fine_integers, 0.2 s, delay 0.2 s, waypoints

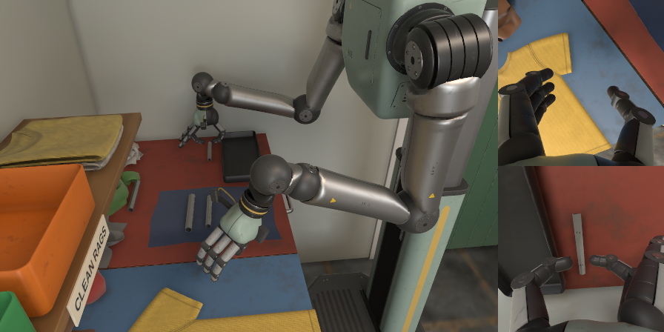R 523 -376 843, 1 -1 -100, 100 0 1, 23, tips 0 -21 128, 23 101 131, 0 20 131, -23 103 129. L 471 267 914, 42 -1 -91, -63 -72 -29, 84, tips 0 52 145, 23 -50 147, 0 -50 147, -23 -50 147. Base. Camera 444 830 1511, -5 -84 -54, -100 7 -3
52294,-37645,84262,22142,22132,-20,2313,0,-2127,12843,2303,10088,13078,0,1955,13065,-2303,10274,12888,47054,26662,91428,-27038,11027,-6051,8426,0,5201,14523,2303,-4995,14656,0,-4995,14656,-2303,-4995,14656,0,0,0

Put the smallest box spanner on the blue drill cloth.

52478,-37859,83062,22087,22065,140,2119,0,-2027,12943,2303,10281,12951,0,1939,13054,-2303,10328,12820,47042,26680,91437,-27040,11026,-6054,8483,0,5211,14515,2303,-4980,14639,0,-4980,14639,-2303,-4980,14639,-63,5,0
